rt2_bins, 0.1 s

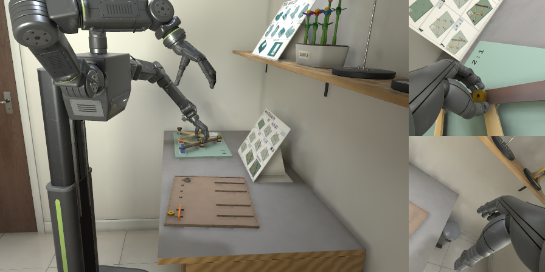R 453 -305 526, 0 0 -100, 100 0 0, 81, tips 13 -10 103, 18 89 104, 3 90 105, -11 90 102, -24 88 86. L 388 594 64, -2 0 -100, -98 19 2, 22, tips 12 -21 104, 21 -54 105, 5 -57 106, -9 -36 47, -19 -35 42. Base. Camera 565 -1196 657, -8 95 -30, 99 10 3

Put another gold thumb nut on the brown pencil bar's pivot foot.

0 128 128 128 128 128 128 0 128 128 128 128 128 128 128 128 128 128 128 128 128 128 128 129 128 128 128 128 140 155 128 127 128 127 126 128 128 127 127 128 127 130 129 130 129 128 128 128
